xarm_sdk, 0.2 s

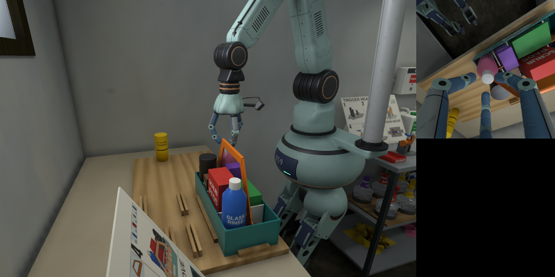R 358 81 206, 0 0 -100, 87 49 -1, 40, tips 0 -28 147, 24 14 147, -24 14 146. Base. Camera 616 726 455, -27 -90 -33, -96 29 0
arm.set_servo_cartesian([357.5, 80.8, 205.5, -179.7, 0.1, 119.2])
arm.set_gripper_position(237)
arm.move_thumb(0.0, -28.2, 146.6)
arm.move_index(23.9, 13.6, 146.9)
arm.move_middle(-23.8, 14.2, 146.4)
base.move(0.0, 0.0, 0.0)

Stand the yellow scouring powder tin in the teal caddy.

arm.set_servo_cartesian([361.7, 49.7, 219.5, -181.5, 1.0, 117.2])
arm.set_gripper_position(400)
arm.move_thumb(0.0, -41.6, 146.5)
arm.move_index(36.1, 20.6, 146.9)
arm.move_middle(-36.1, 20.2, 146.3)
base.move(0.2, 0.1, 0.0)
